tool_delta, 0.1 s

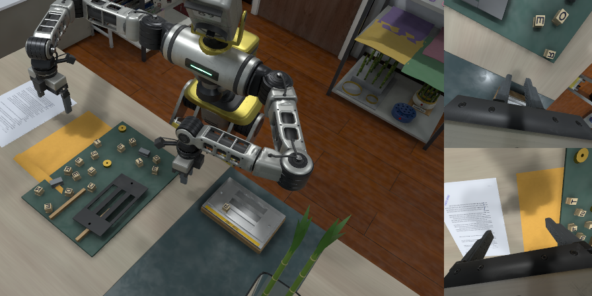R -430 954 928, 0 100 0, 86 0 -52, 110. L 15 987 693, 1 100 0, 38 0 93, 27. Base. Camera 1075, 10 77 63, 99 -13 0

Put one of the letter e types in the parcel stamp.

R500500500500500500500 L559510505500501488500
